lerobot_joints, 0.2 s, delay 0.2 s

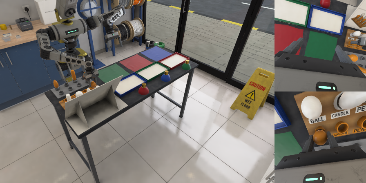R joints 89 19 -109 78 -86 71 -121, 494 -74 64, 0 0 -100, 1 -100 0, 44. L joints 131 62 -119 131 82 -73 69, 418 229 266, 48 0 -88, 1 -100 0, 110. Torso joints 422. Base. Camera 1624 -572 967, -58 50 -64, 65 76 0
{"right_j1.pos": 89.3, "right_j2.pos": 18.5, "right_j3.pos": -109.2, "right_j4.pos": 78.3, "right_j5.pos": -86.4, "right_j6.pos": 70.7, "right_j7.pos": -121.4, "right_grip.pos": 40, "left_j1.pos": 130.7, "left_j2.pos": 62.5, "left_j3.pos": -118.8, "left_j4.pos": 131.3, "left_j5.pos": 82.0, "left_j6.pos": -72.7, "left_j7.pos": 69.1, "left_grip.pos": 100, "t1.pos": 422.5, "forward.pos": 0.0, "left.pos": 0.0, "turn_left.pos": 0.0}

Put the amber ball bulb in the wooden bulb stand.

{"right_j1.pos": 89.3, "right_j2.pos": 18.5, "right_j3.pos": -109.2, "right_j4.pos": 78.3, "right_j5.pos": -86.4, "right_j6.pos": 70.7, "right_j7.pos": -121.4, "right_grip.pos": 53, "left_j1.pos": 130.8, "left_j2.pos": 62.5, "left_j3.pos": -118.8, "left_j4.pos": 131.3, "left_j5.pos": 82.0, "left_j6.pos": -72.7, "left_j7.pos": 69.1, "left_grip.pos": 100, "t1.pos": 422.3, "forward.pos": -0.2, "left.pos": 0.0, "turn_left.pos": 0.0}
